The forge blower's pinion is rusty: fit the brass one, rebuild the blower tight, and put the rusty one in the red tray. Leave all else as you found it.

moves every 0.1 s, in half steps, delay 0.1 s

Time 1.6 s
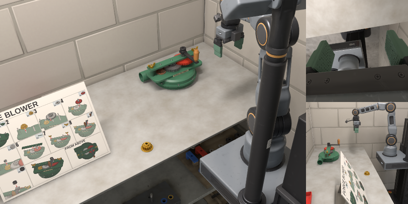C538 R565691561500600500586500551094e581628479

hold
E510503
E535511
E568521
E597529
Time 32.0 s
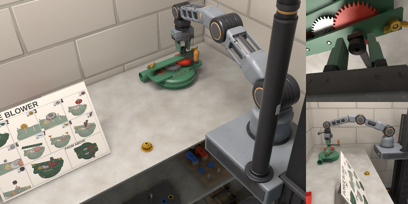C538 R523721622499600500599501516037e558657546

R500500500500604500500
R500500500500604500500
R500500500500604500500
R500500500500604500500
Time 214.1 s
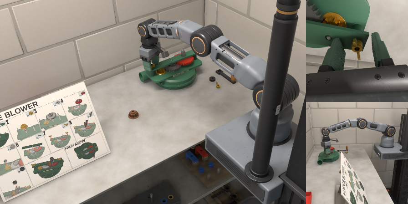C538 R484728599500600500450500413050e539663536

R500498500500394500500
R500500500500392500500
R500500500500392500500
R500500500500392500500
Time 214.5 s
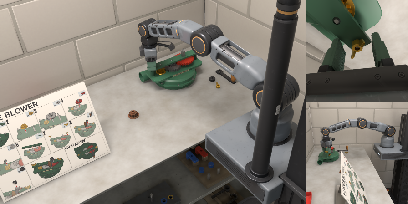C538 R484728599500600500527500404050e539663536

R500498500500394500500
R500498500498394499500
R500500500498394499500
R500502500500392500500
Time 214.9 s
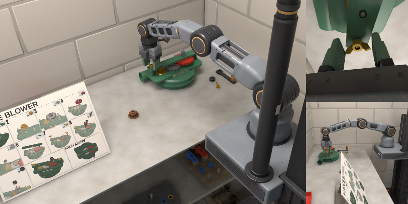C538 R484728599500600499587500451050e539664537

R501500498500392500500
R501500498500392500500
R500500500500392500500
R500500500500392500500
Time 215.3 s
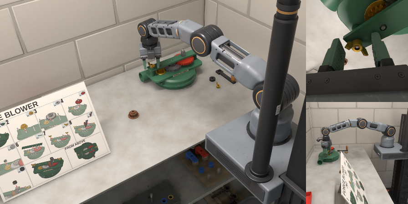C538 R484728599500600500596500528050e539663536

R500500500500394500500
R500500500501392498500
R500500500501392498500
R500500500498392499500
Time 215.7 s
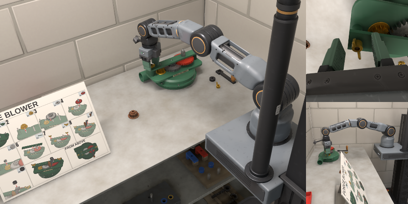C538 R484728599500600500547500588050e539663536

R502500501498392499500
R502500501500394500500
R500500500500394500500
R500500500500394500500
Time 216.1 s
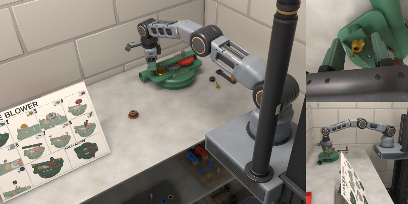C538 R485728599500600500470500595050e539663536

R500500500500392500500
R500500500500392500500
R500498500500392500500
R500500500500392500500
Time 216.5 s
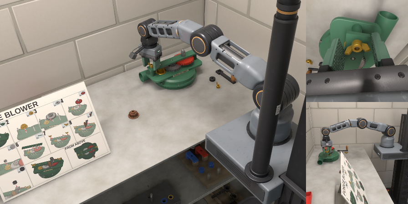C538 R484728599500600500411500545050e539663536

R500500500500392500500
R500500500500400500500
R500500500500438500500
R500500500500478500500
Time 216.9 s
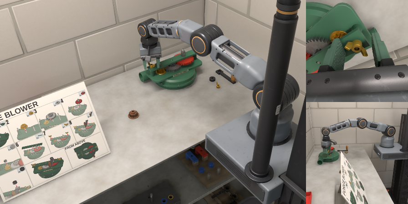C538 R484728599500600500402500481050e539663536

hold
R500498500500500500460
R500500500500500500460
R500500500500500500460
hold
R500500500500500500460
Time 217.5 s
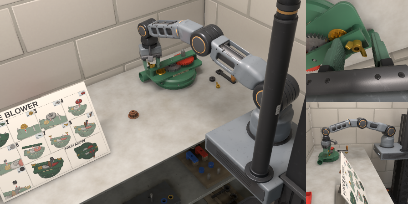C538 R484728599500600500402500479040e539663536

R500500500500500500465
hold
hold
R500500500500508500500
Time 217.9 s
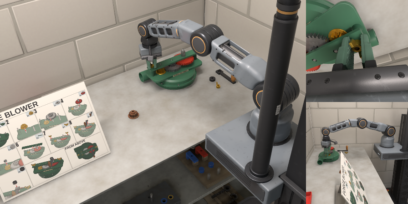C538 R485728599500600500402500479016e539663536

R500500500500544500500
R500502500500584500500
R500502500500604500500
R500502500500606500500
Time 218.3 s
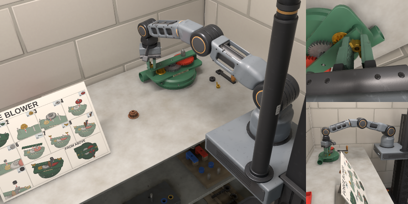C538 R485728599500600500402500520016e539663536

R500502500500608500500
R500502500500608500500
R500502500500608500500
R500502500500606500500
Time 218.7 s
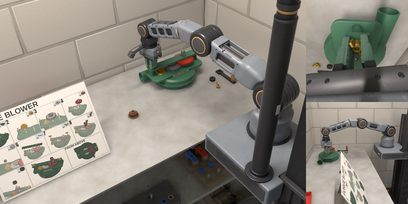C538 R485728599500600500446500584016e539663536

R500502500500608500500
R500502500500608500500
R500502500502606501500
R500502500502608501500
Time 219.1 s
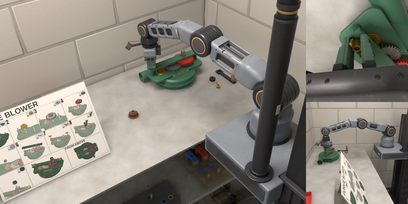C538 R485728599500600500522500598016e539663537

R500502500500608500500
R500502500500608500500
R500502500500606500500
R500502500500608500500
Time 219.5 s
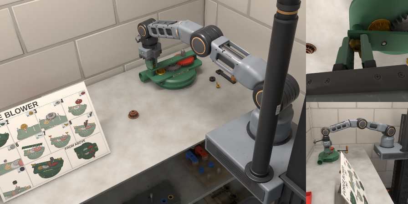C538 R485728599500600499585500553016e539664537

R500502500502608501500
R500502500502608501500
R500502500500608500500
R500502500500608500500
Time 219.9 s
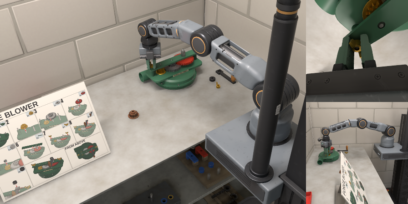C538 R485728599500600499597500476016e539663537

R500502500500608500500
R500502500500608500500
R500502500500608500500
R500502500500606500500
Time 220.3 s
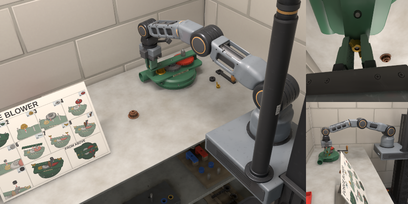C538 R484728599499600499551500414016e539663537

R500502500500606500500
R500502500500608500500
R500502500500608500500
R500502500500600500534
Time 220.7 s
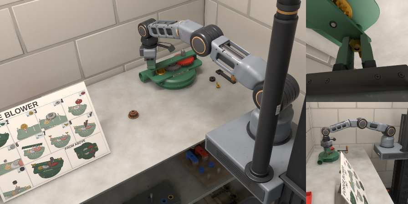C538 R484728599499600500475500403016e539663537

R500502500501564498500
hold
hold
R499498502502500501500
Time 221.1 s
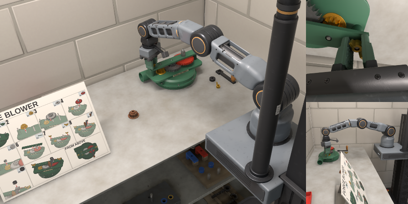C538 R484729599500600500440500420027e539663536

R500498500
hold
hold
hold
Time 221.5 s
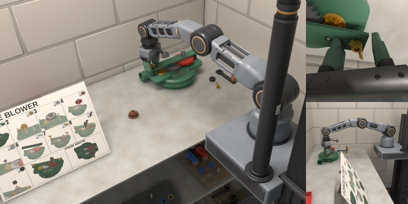C538 R484729599500600501440500420050e539663536

hold
R500498500500454500500
R500498500498406499500
R500498500498388499500
R500500500500388500500
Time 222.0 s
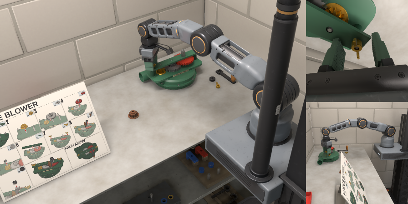C538 R484728599500600500490500400050e539663536

R500500500500388500500
R500500500500388500500
R500500500500388500500
R502500501500388500500
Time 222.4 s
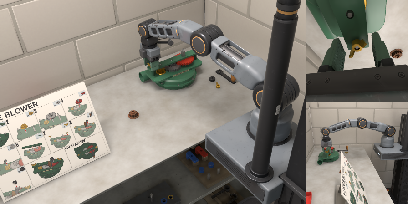C538 R484728599499600500567500425050e539663536

R502500501498386499500
R500500500498386499500
R500500500500386500500
R500500500500388500500
